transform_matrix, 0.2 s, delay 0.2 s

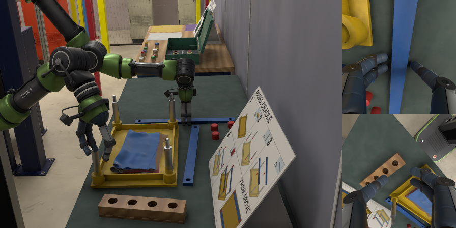R 414 -287 189, 0 0 -100, -77 64 0, 41, tips 0 -30 145, 12 29 147, -12 29 146. L 621 286 17, 0 0 -100, -2 100 0, 43, tips 0 30 145, 12 -30 147, -12 -29 146. Base. Camera 671 -1145 668, -7 91 -40, 100 6 -4
right matrix: -0.636 -0.772 -0.004 0.414 -0.772 0.636 -0.002 -0.287 0.004 0.002 -1.000 0.189; gripper: 0.041; thumb: 0.000 -0.030 0.145; index: 0.012 0.029 0.147; middle: -0.012 0.029 0.146
left matrix: -1.000 -0.023 -0.001 0.621 -0.023 1.000 -0.001 0.286 0.001 -0.001 -1.000 0.017; gripper: 0.043; thumb: 0.000 0.030 0.145; index: 0.012 -0.030 0.147; middle: -0.012 -0.029 0.146
base: 0.000 0.000 0.000

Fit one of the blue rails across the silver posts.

right gripper: 0.042; thumb: 0.000 -0.029 0.146
left matrix: -1.000 -0.023 -0.001 0.622 -0.023 1.000 0.001 0.286 0.001 0.001 -1.000 0.017; gripper: 0.010; thumb: 0.000 0.005 0.137; index: 0.012 -0.008 0.141; middle: -0.012 -0.009 0.141
